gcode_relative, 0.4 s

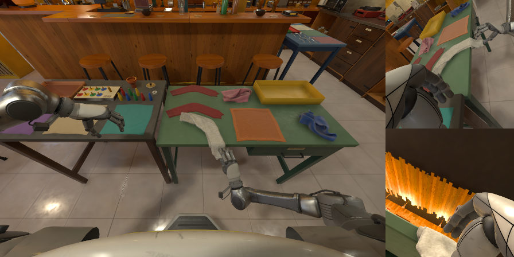R 477 -155 782, 94 27 -22, 21 6 98, 41, tips 14 21 134, 25 78 136, 6 79 135, -11 78 131. L 461 342 1000, 0 0 -100, -50 87 0, 69, tips 12 -8 134, 25 -94 135, 7 -93 135, -11 -94 131. Base. Head 0 50. Camera 130 1 1416, 64 0 -77, 0 -100 0

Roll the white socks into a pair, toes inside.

T1 G91 G1 X-0.1 Y-0.9 Z-2.8 A0.0 B0.0 C-0.5 S28.4
T1 M100 (thumb) 0.5 4.0 0.0
T1 M100 (index) 0.0 -6.4 0.0
T1 M100 (middle) 0.0 -6.4 0.0
T1 M100 (ring) 0.0 -5.5 0.0
T2 G91 G1 X0.0 Y0.0 Z0.0 A0.0 B0.0 C0.0 S69.3
